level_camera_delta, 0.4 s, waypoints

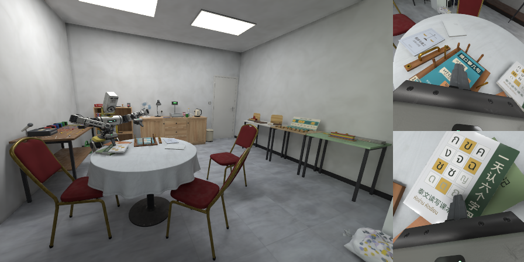R -841 486 1508, 44 85 -30, -57 0 -82, 0. L -661 338 1843, 71 53 -46, -54 1 -84, 0. Base. Camera 537, 1 20 98, 100 -3 0

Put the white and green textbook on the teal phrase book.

R461506551501500502501 L500499498 B500500500
